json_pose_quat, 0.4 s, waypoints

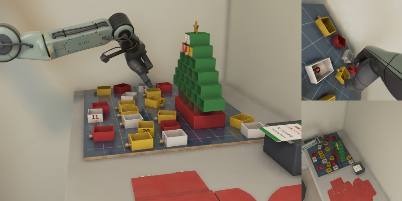R 705 168 70, 50 -4 -87, 8 100 0, 30, tips 20 22 149, 20 90 150, 8 52 90, -13 48 80. Base. Camera 460 -938 363, 22 93 -31, 97 -23 -1
{"arm": {"position": [0.705, 0.168, 0.070], "rotation": [0.258, 0.040, 0.965, -0.011], "gripper": 0.030, "thumb": [0.020, 0.022, 0.149], "index": [0.020, 0.090, 0.150], "middle": [0.008, 0.052, 0.090], "ring": [-0.013, 0.048, 0.080]}, "base": [0.000, 0.000, 0.000]}

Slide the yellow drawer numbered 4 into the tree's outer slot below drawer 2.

{"arm": {"position": [0.706, 0.169, 0.035], "rotation": [0.259, 0.044, 0.965, -0.012], "gripper": 0.029, "thumb": [0.020, 0.023, 0.149], "index": [0.020, 0.089, 0.150], "ring": [-0.013, 0.048, 0.079]}}
